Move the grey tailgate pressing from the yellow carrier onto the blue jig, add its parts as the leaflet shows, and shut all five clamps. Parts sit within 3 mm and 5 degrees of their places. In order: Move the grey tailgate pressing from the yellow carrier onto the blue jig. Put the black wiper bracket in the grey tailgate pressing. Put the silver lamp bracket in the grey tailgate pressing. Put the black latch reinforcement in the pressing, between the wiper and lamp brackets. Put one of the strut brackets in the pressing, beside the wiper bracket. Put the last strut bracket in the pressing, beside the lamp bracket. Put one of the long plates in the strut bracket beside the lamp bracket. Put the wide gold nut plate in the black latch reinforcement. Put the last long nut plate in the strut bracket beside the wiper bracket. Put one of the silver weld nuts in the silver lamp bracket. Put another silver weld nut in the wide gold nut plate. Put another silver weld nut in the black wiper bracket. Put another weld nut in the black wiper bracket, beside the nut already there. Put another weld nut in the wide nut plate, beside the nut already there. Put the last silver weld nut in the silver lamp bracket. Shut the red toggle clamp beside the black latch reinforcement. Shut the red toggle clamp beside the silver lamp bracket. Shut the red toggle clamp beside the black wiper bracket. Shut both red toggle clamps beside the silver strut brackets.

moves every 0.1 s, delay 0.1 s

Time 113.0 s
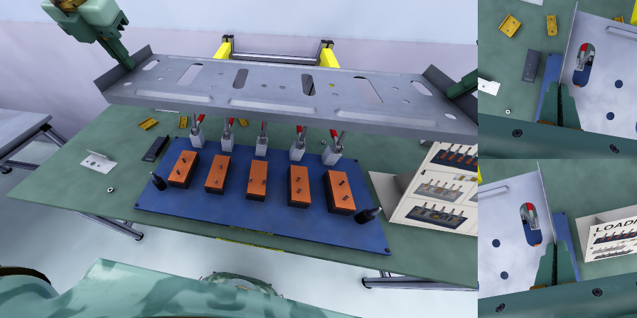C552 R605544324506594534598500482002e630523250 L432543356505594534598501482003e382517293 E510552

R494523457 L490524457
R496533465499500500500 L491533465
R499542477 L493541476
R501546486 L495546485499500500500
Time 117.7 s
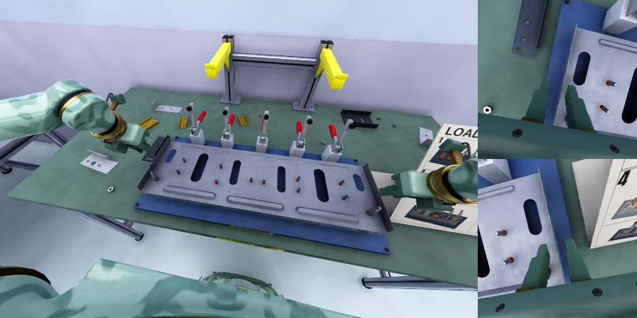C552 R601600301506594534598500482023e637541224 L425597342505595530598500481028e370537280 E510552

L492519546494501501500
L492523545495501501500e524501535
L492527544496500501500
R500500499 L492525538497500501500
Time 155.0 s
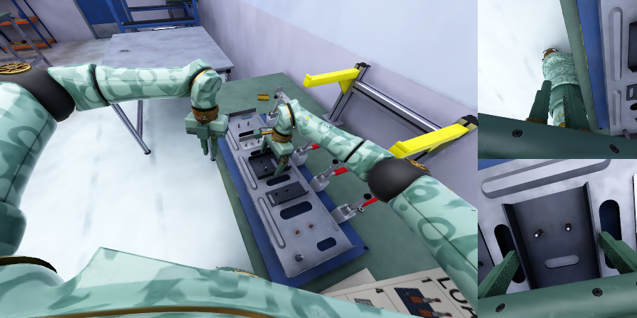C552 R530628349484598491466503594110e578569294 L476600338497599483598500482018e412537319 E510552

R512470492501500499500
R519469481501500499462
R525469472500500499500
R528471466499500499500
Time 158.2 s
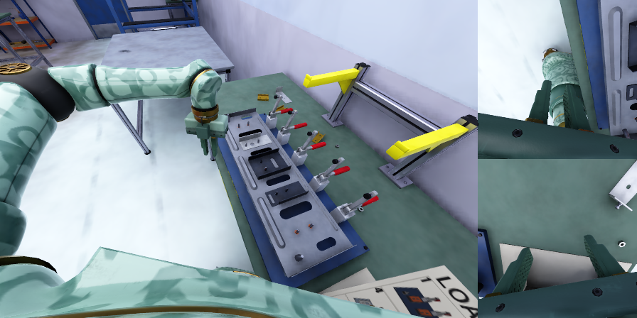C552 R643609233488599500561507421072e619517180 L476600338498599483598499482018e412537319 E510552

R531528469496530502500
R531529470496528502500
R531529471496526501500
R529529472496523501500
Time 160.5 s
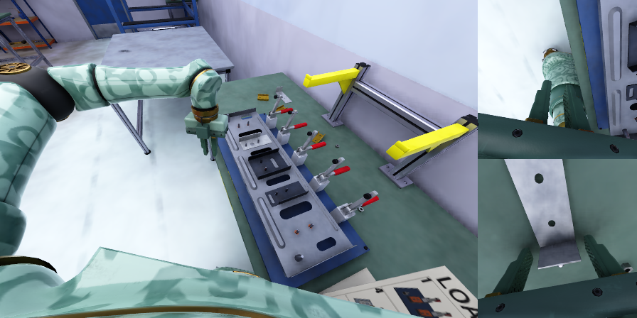C552 R663646209482598501493500400072e629538190 L476600338497599483598500482018e412537319 E510552

hold
hold
R500499500500500500460
R500499500500500500460
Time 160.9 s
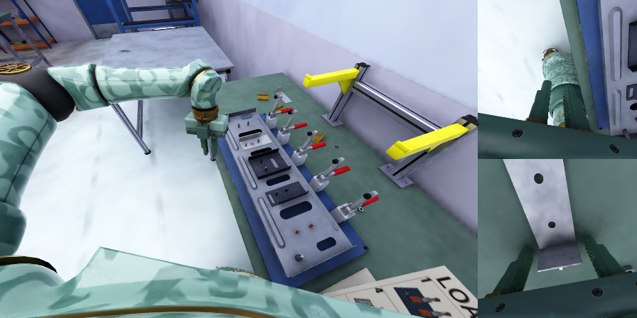C552 R663646209482598501493500400070e629539190 L476600338497599483598500482018e412537319 E510552

R500500499500500500460
R500500500500500500490
R500500500500500500490
R500500500500500500490
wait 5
R500497499
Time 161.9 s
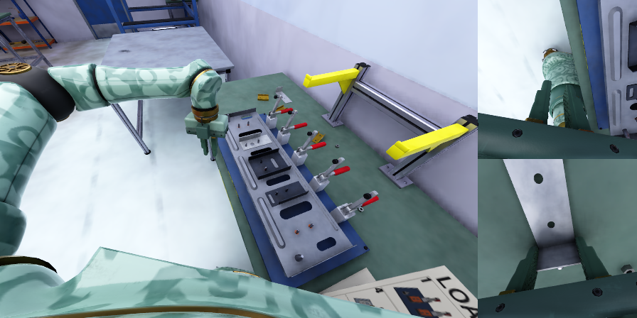C552 R663646209482598501493500400049e629539190 L476600338497599483598500482018e412537319 E510552

R501493499
R502488499
R500484501
R491481511498499499500
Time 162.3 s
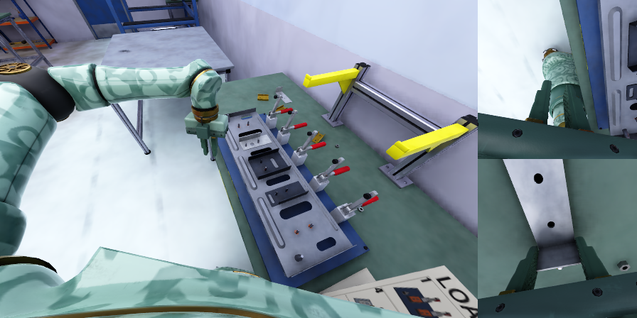C552 R663643209482598501493500400049e628537189 L476600338497599483598500482018e412537319 E510552

R482480523496498498500
R473482530495497498500
R468484534494496498500e500489502
R466484535495496498500e501492504
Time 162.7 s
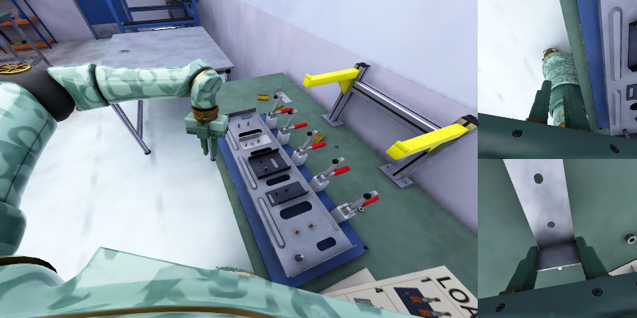C552 R654635220485599494497494400049e627530188 L476600338497599483598500482018e412537319 E510552

R466483534495496498500
R465481533495496499500
R465480533496496499500
R464479532496496500500
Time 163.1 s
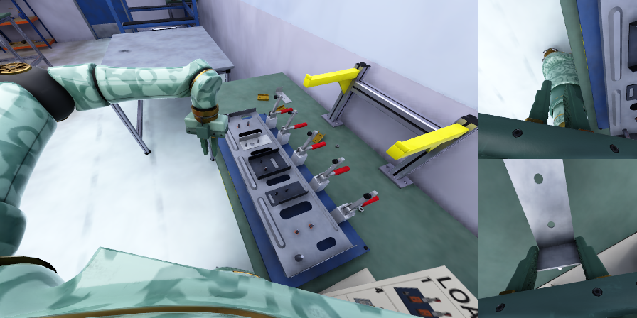C552 R639627235489598486503486401049e628526191 L476600338497599483598500482018e412537319 E510552

R464478531497495500500
R464478530497495500500
R463478530497495500500
R462478529498495501500
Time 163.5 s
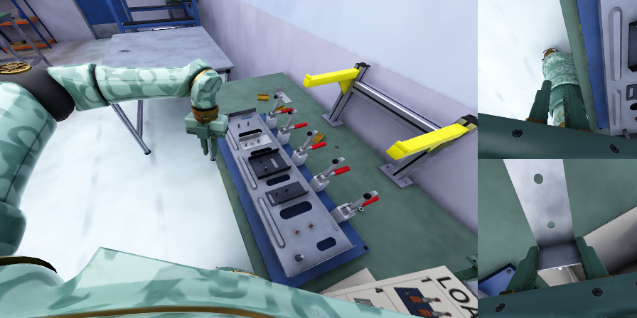C552 R624617249491597480510481402049e631527197 L476600338497599483598500482018e412537319 E510552

R461478528499495501500
R460479527499495501500
R459480527500495501500
R458481526500496502500
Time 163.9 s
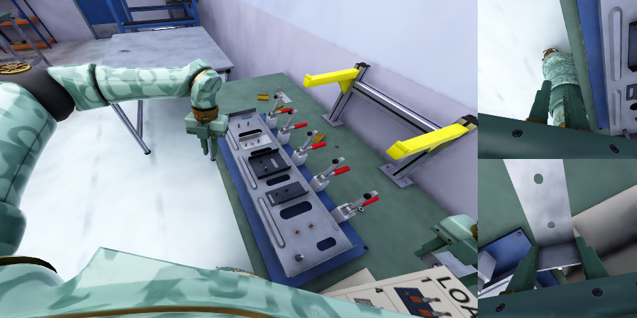C552 R606608261492597477518479404049e635533208 L476600338497599483598500482018e412537319 E510552

R456483525501496502500
R454486523502495502500
R453489522502495502500e498518548
R451494520503496502500
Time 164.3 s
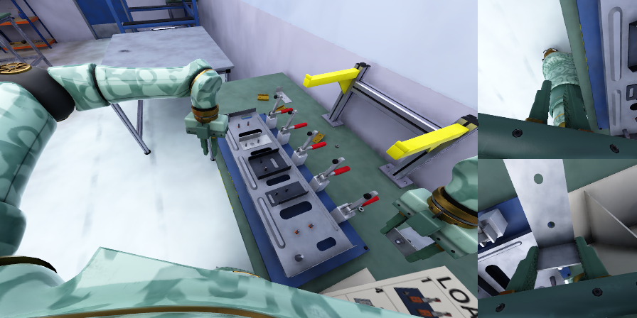C552 R587602272490597478525481405049e637543225 L476600338497599483598500482018e412537319 E510552

R450498519503496503500
R449504515504496503500
R450510512505497503500
R451517509505497503500
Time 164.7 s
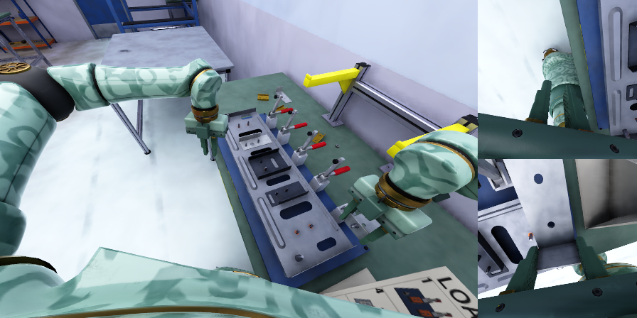C552 R565602279488598482531487406049e632551248 L476600338497599483598500482018e412537319 E510552

R453523506505497503500
R455528503506498503500
R459531501506498503500
R467528499505499502500
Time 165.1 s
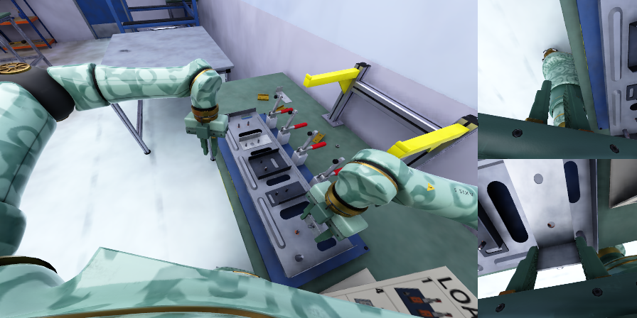C552 R544613282484598489535495406049e622563263 L476600338497599483598500482018e412537319 E510552

R477522498504500501500
R489512498
R497504499
hold
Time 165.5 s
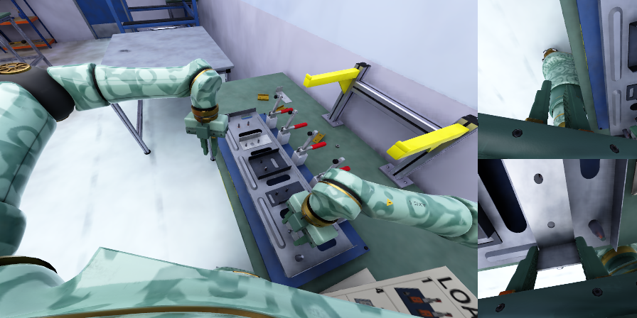C552 R536620282483598493536500407049e614572267 L476600338497599483598500482018e412537319 E510552

hold
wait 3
R501499499
hold
hold
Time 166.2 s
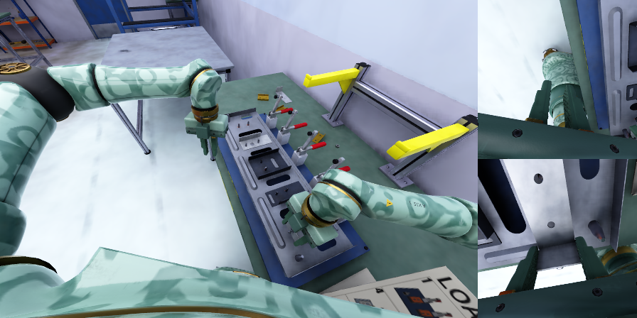C552 R536621281483598493535500406049e615572267 L476600338497599483598500482018e412537319 E510552

hold
Re501494502
Re502486507
Re503481510
Re503480510
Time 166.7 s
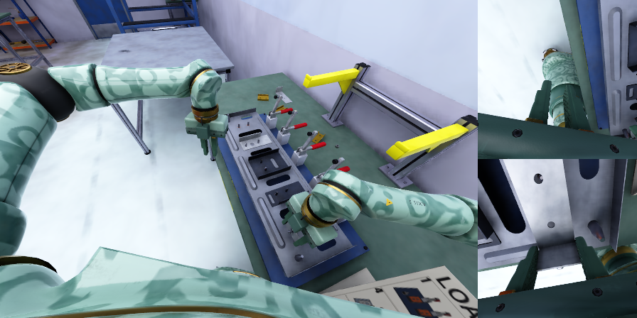C552 R536621282482598493535500407049e615569268 L476600338497599483598499482018e412537319 E510552

R501499500e502484508
Re501492504
hold
hold
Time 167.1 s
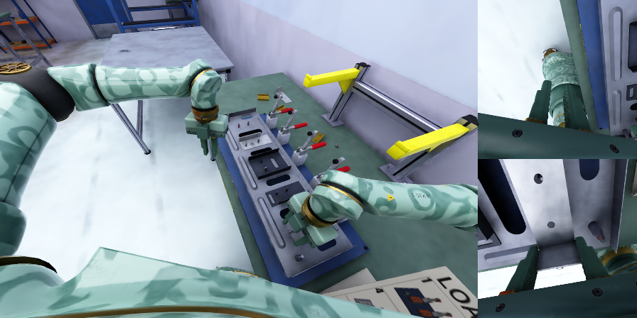C552 R536621281482598493535499406049e616563271 L476600338497599483598500482018e412537319 E510552

hold
R499502499500500500500
R498505498500500501500
R498507498500500501500
R499507499
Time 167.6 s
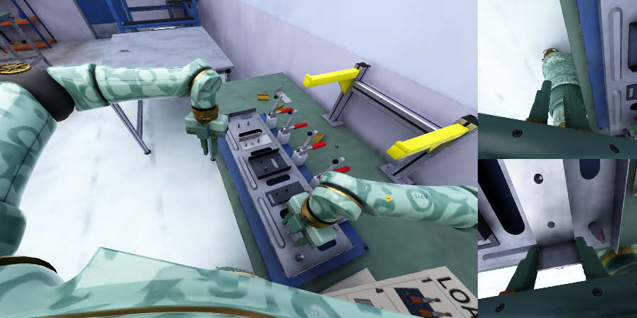C552 R536622281481598492535499406049e616564271 L476600338497599483598500482018e412537319 E510552

R500507499
R500507500500500500500
R500507500
R500508499
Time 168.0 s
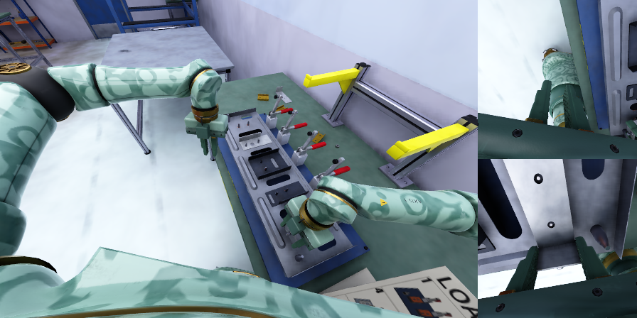C552 R535626281481598492535499406049e616567270 L476600338497599483598500482018e412537319 E510552

R500508499
R500507500
R500504500
R500502500
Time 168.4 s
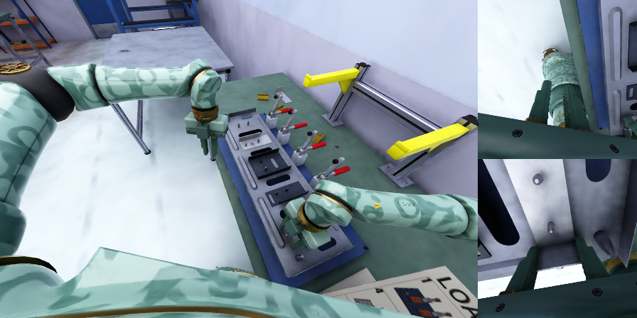C552 R535630281481598492535499406049e615568269 L476600338497599483598500482018e412537319 E510552

hold
hold
R500501499499500501512 L500490500
R500500499 L500479499
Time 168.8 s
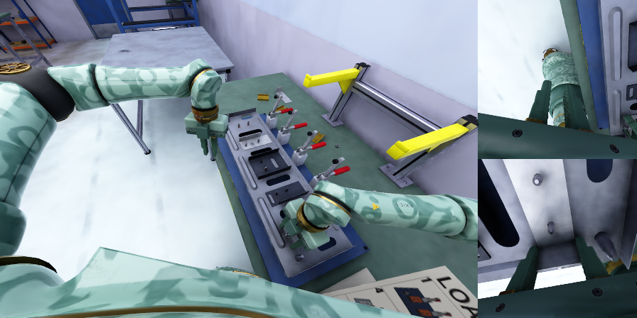C552 R536630281481598493535500406049e615568269 L476600338497599483598500482018e412537319 E510552

R501495500 L500476499
R502486500 L500479499
R505473501 L500488500
R509463503 L500496500
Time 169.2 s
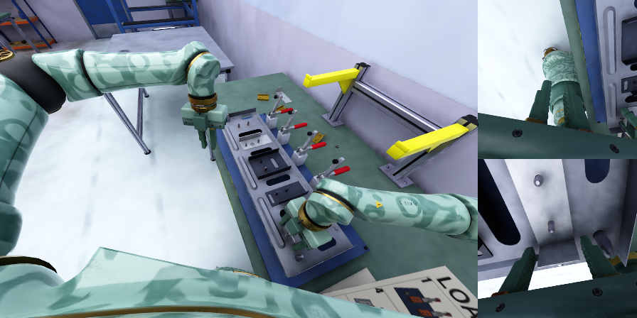C552 R536628281480598492535499406061e616567269 L476591338498599483598499482018e411532319 E510552

R515464507
R522471510
R531480514
R537487517
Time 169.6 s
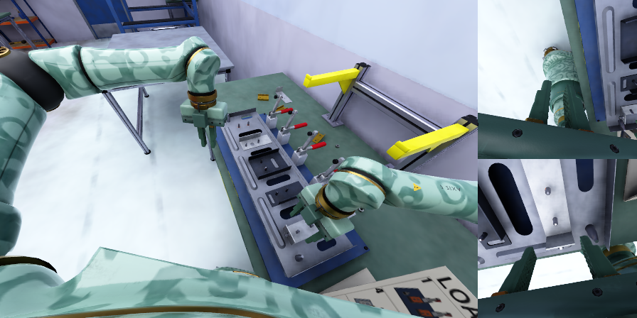C552 R543613284481598492535500406061e622558267 L476590338498599483598499482018e412532319 E510552

R533490515
R524490511
R513494506500500500500
hold
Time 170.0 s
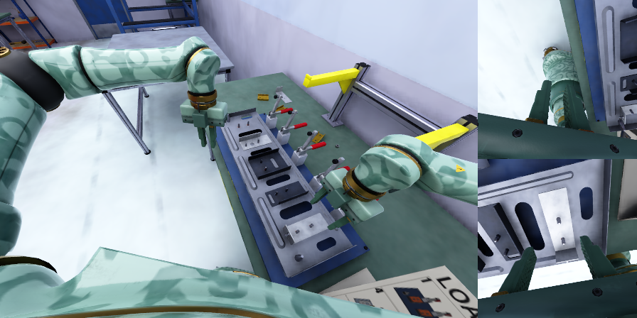C552 R556608291480598492535500406061e628551258 L476590338497599483598499482018e411532319 E510552

hold
hold
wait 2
R499499500
hold
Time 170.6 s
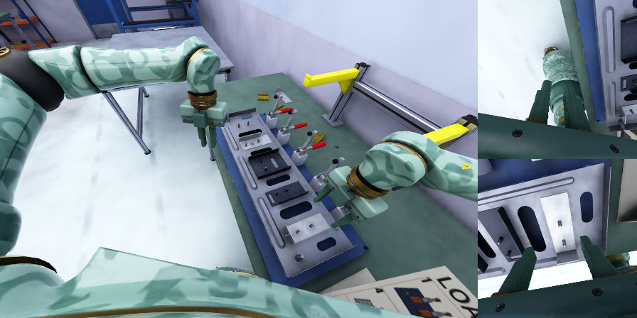C552 R557608291480598492535500406061e629551257 L476590338497599483598500482018e411532319 E510552

hold
hold
B500501499
B502505495
B504510490
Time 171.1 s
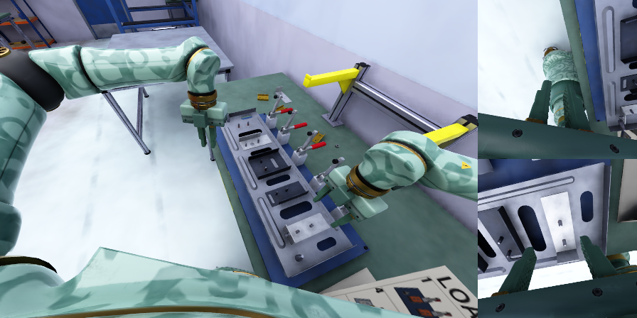C552 R557608291480598492535500406061e628551258 L476590338497599483598500482018e411532319 E510552

B506515484
B508520478
B510525473
B512530468
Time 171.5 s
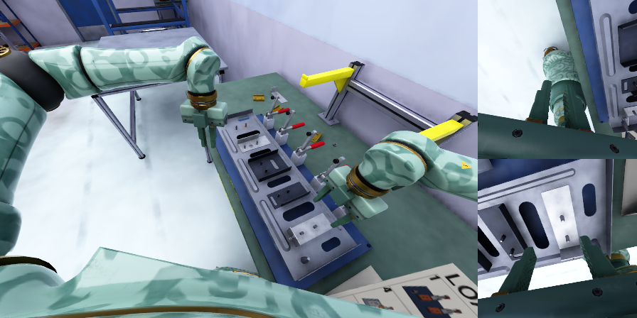C552 R557608291480598492535500406061e628551258 L476590338497599483598500482018e411532319 E510552

B514535463
B516540458
B519544454
B520547450
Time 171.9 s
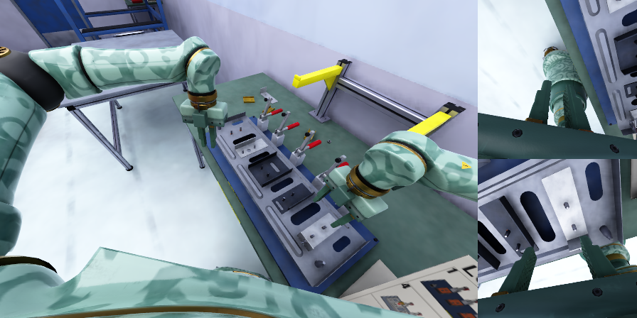C552 R557608291480598492535500406061e630551259 L476590338497599483598500482018e412532316 E510552

B522550445
B524554442
B525557439
B526559436
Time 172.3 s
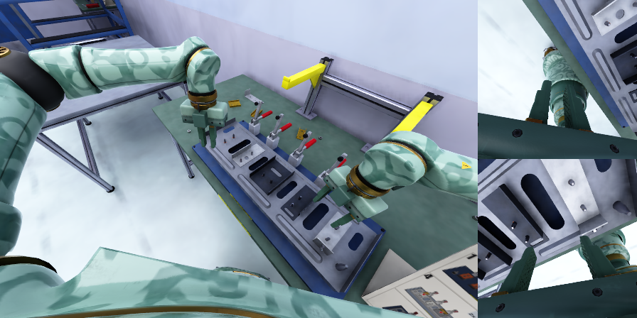C552 R557608291480598492535500406061e630551259 L476590338497599483598500482018e412532315 E510552

B527562434
B528563432
B529564430
B529566429
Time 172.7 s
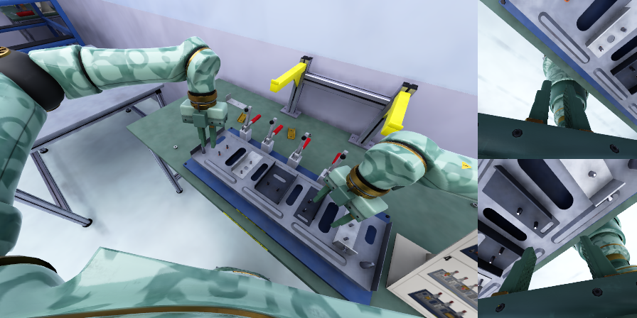C552 R557608291480598492535500406061e631551259 L476590338497599483598500482018e412532315 E510552

B529567428
B530567428
B530566429
B529565429
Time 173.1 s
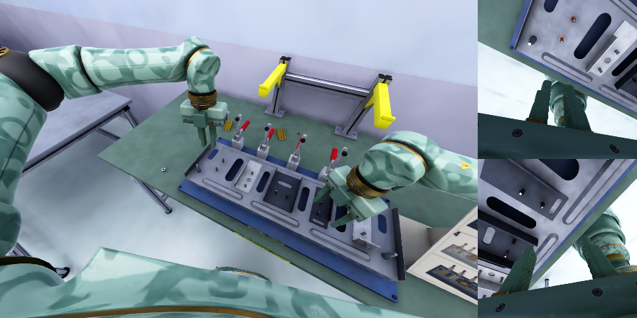C552 R557607291480598493535500406061e631551259 L476590338498599483598499482018e413532315 E510552

B529565430
L500499499 B528564432
B527561434
B526559436
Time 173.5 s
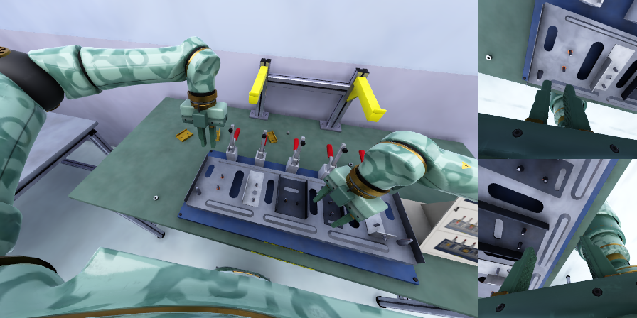C552 R557607291481598492535500406061e629551257 L476590338498599483598499482018e412532319 E510552

B525557439
B524554442
B522551446
B520547450
